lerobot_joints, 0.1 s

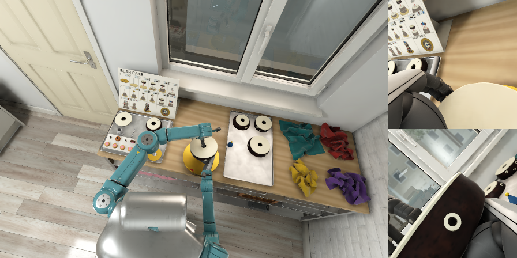R joints 18 4 -28 104 -9 -19 107, 571 5 147, 48 88 3, 88 -48 -2, 47, tips 13 4 125, 14 89 125, 6 44 71. L joints 105 2 -91 58 78 -101 116, 589 36 183, -15 -26 -95, -45 -84 30, 74, tips 15 -2 124, 24 -92 126, 6 -91 125. Torso joints 260. Base. Camera 74 -90 1263, 47 15 -87, 42 -90 7
{"right_j1.pos": 17.5, "right_j2.pos": 3.5, "right_j3.pos": -27.6, "right_j4.pos": 104.0, "right_j5.pos": -8.8, "right_j6.pos": -19.1, "right_j7.pos": 107.2, "right_grip.pos": 49, "right_thumb_x.pos": 13.4, "right_thumb_y.pos": 4.5, "right_thumb_z.pos": 124.6, "right_index_x.pos": 14.0, "right_index_y.pos": 89.5, "right_index_z.pos": 125.5, "right_middle_x.pos": 6.1, "right_middle_y.pos": 43.8, "right_middle_z.pos": 70.6, "left_j1.pos": 105.4, "left_j2.pos": 2.0, "left_j3.pos": -91.4, "left_j4.pos": 58.5, "left_j5.pos": 78.5, "left_j6.pos": -101.5, "left_j7.pos": 115.9, "left_grip.pos": 77, "left_thumb_x.pos": 15.3, "left_thumb_y.pos": -2.4, "left_thumb_z.pos": 124.4, "left_index_x.pos": 24.3, "left_index_y.pos": -91.7, "left_index_z.pos": 125.8, "left_middle_x.pos": 6.4, "left_middle_y.pos": -91.2, "left_middle_z.pos": 125.3, "t1.pos": 260.2, "forward.pos": 0.0, "left.pos": 0.0, "turn_left.pos": 0.0}

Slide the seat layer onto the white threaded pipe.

{"right_j1.pos": 17.5, "right_j2.pos": 3.5, "right_j3.pos": -27.7, "right_j4.pos": 104.2, "right_j5.pos": -8.8, "right_j6.pos": -19.3, "right_j7.pos": 107.1, "right_grip.pos": 49, "right_thumb_x.pos": 14.7, "right_thumb_y.pos": 4.8, "right_thumb_z.pos": 124.7, "right_index_x.pos": 15.0, "right_index_y.pos": 89.5, "right_index_z.pos": 125.5, "right_middle_x.pos": 6.0, "right_middle_y.pos": 43.8, "right_middle_z.pos": 70.2, "left_j1.pos": 105.3, "left_j2.pos": 2.0, "left_j3.pos": -91.4, "left_j4.pos": 58.6, "left_j5.pos": 78.5, "left_j6.pos": -101.4, "left_j7.pos": 115.9, "left_grip.pos": 77, "left_thumb_x.pos": 15.2, "left_thumb_y.pos": -0.8, "left_thumb_z.pos": 124.4, "left_index_x.pos": 24.0, "left_index_y.pos": -91.2, "left_index_z.pos": 126.0, "left_middle_x.pos": 6.4, "left_middle_y.pos": -92.5, "left_middle_z.pos": 125.3, "t1.pos": 260.4, "forward.pos": 0.0, "left.pos": -0.1, "turn_left.pos": 0.0}
